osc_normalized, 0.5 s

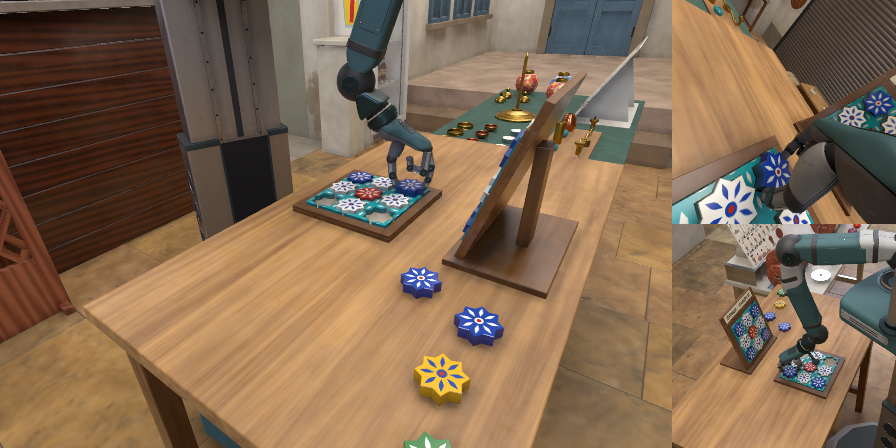R 332 252 40, 7 -5 -100, 67 74 1, 29, tips 15 16 124, 16 76 126, 7 44 66. Base. Camera 954 -259 392, -77 41 -49, 48 87 -4

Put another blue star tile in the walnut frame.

[-0.002, 0.001, -0.023, 0.000, 0.000, 0.000, 0.71, 0.000, -0.025, 0.004, -0.002, 0.019, 0.003, 0.000, 0.000, 0.000, 0.000, 0.000, 0.000]
